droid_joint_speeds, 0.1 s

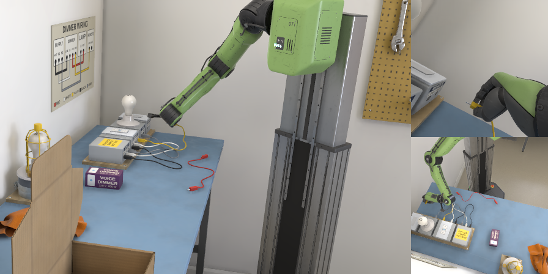R joints -32 45 81 -110 147, 28 -604 76, -43 -44 -79, -66 -45 61, 6, tips 14 35 124, 23 56 126, 6 57 125, -10 43 56. Torso joints 833. Base. Camera 1500 1007 701, -69 -66 -30, -71 70 9

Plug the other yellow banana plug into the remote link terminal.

[0.06, 0.01, -0.08, 0.07, -0.01, 1.00, 0.000, 0.000, 0.000, 0.000, 0.000, 0.000, 0.000, 0.000, 0.000, 0.000, 0.000, 0.000, 0.000, 0.000, 0.000, 0.00]
